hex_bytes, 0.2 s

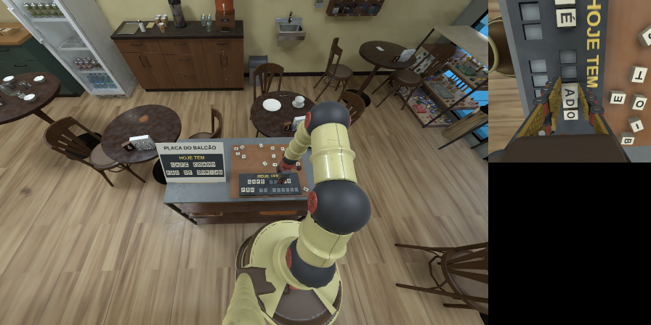R 242 999 457, 0 100 0, -2 0 100, 30. Base. Head -2 59. Camera 1068, 0 86 51, 100 0 0

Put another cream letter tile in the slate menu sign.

800806874800800800CE0800800800800800
